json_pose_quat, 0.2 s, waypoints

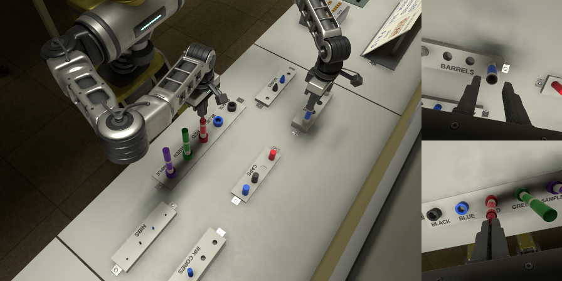R 293 -23 153, 0 0 -100, -1 -100 0, 3. L 534 229 129, 0 0 -100, -1 -100 0, 34. Base. Camera 667 -479 906, -33 43 -84, 80 60 0
{"right": {"position": [0.293, -0.023, 0.153], "rotation": [0.000, -1.000, 0.003, 0.000], "gripper": 0.003}, "left": {"position": [0.534, 0.229, 0.129], "rotation": [0.001, -1.000, 0.007, 0.000], "gripper": 0.034}, "base": [0.000, 0.000, 0.000]}

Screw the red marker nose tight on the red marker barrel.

{"right": {"position": [0.293, -0.023, 0.146], "gripper": 0.000}}
